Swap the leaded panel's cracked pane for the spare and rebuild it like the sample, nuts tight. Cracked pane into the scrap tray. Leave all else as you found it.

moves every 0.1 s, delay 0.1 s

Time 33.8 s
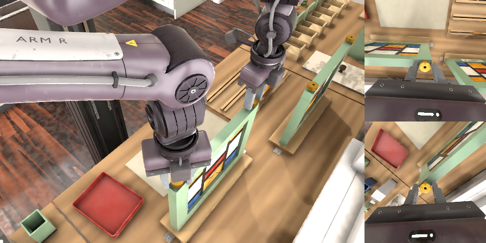C551 R499624312500600500600500499034e435528285 L545624366500600500583500556034e559513427

R500499501500555500500 L500500501500555500500e500501498
R499499502500554500500e503500501 L500499501500554500500
R499499501500555500500e502499501 L499499501500554500500e501504500
R499499501500555500500 L499499501499555500500
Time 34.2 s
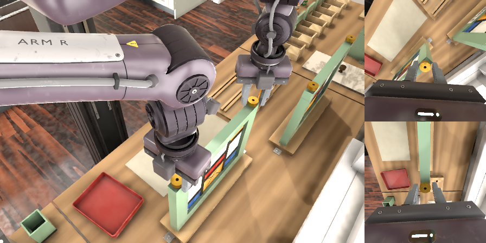C551 R499624312500600500566500425034e435528285 L545624366500600500597500476034e559513426

R499500501500555500500e502499501 L499500501500555500500e501504500
R499500501500555500500 L499499500500555500500
R499499501500555500500e500506500 L499499501500555500500
R499499500500555500500 L499499501500555500500
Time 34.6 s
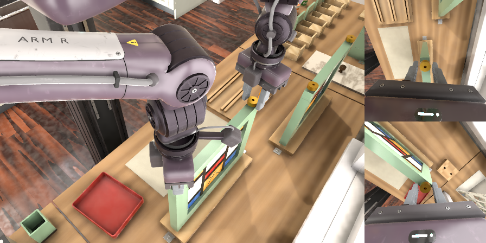C551 R499624312500600500487500401034e435529285 L545624366500600500547500412034e558512426

R499499500500542500500 L499499501500543500500
R498500501500520500500 L499499501500520500500
hold
hold
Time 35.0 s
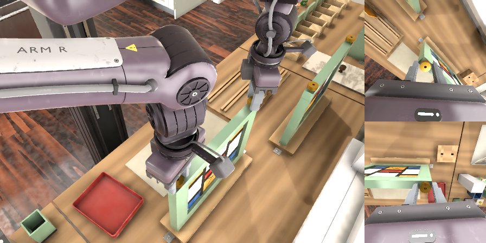C551 R498624312500600500441500419034e434532285 L545624366500600500499500400034e557509425

hold
R499499500500500500466 L499500501500500500466
R499499500
L499499500
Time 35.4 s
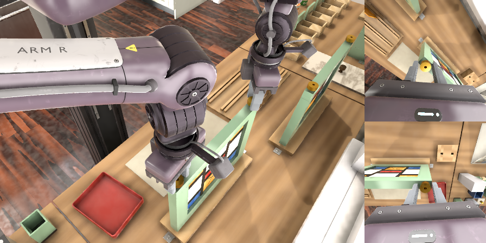C551 R498624312500600500441500419034e434532285 L545624366500600500499500400034e557509425

hold
hold
hold
R499499501500487500500e503495501 L500499501500487500500
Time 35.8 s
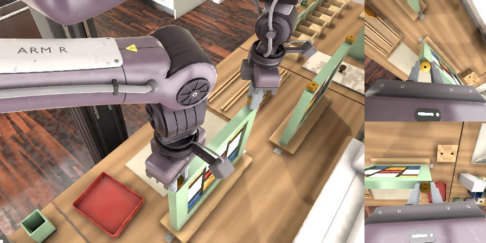C551 R499624312500600500442500419024e434532285 L545624366500600500499500400024e557509425

R499499501500465500500 L500499501500465499500
R499499501500450500500 L500499501500450499500
R499499501500445499500e504491502 L500499501500446500500
R499499501500445499500 L500499501500445500500
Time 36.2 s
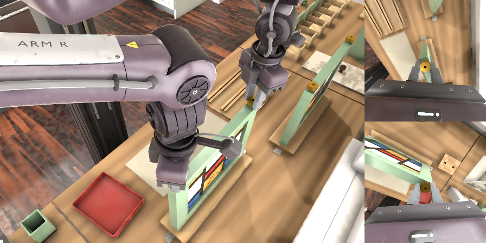C551 R499624312500600500505500400024e435528285 L545624366500600500561500421024e559514427

R499499501500445500500e507489503 L500499501500445500500
R499499501500445500500 L500499501500445499500
R499499501500445500500 L500499501500445500500e502510502
R499499501500445500500 L500499501500445500500
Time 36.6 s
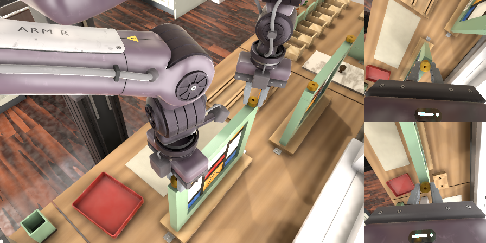C551 R499624312500600500578500437024e437523286 L545624366500600500600500493024e561519429

R499499501500445500500e506490503 L500499501500445499500
R499499501500445500500 L499499501500445500500
R499499501500445500500e506487504 L499499501500445500500
R499499501500445500500 L499499501500445500500
